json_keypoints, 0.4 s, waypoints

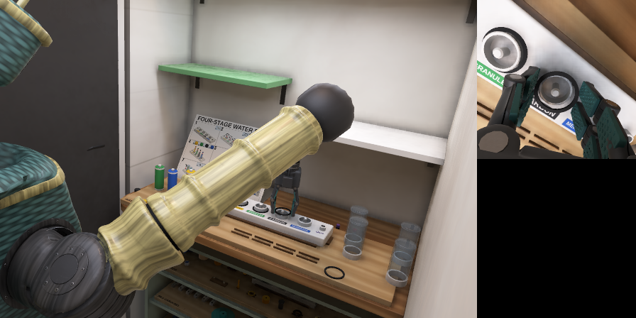R 848 -323 907, 0 0 -100, 27 -96 0, 55. Base. Camera -314 -626 1479, 87 36 -33, 41 -91 9
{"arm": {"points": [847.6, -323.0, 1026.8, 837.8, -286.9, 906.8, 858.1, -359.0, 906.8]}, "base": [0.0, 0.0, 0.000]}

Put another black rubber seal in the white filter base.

{"arm": {"points": [847.9, -322.9, 1008.7, 839.7, -293.1, 888.7, 856.8, -352.5, 888.7]}, "base": [-0.4, 0.0, 0.000]}
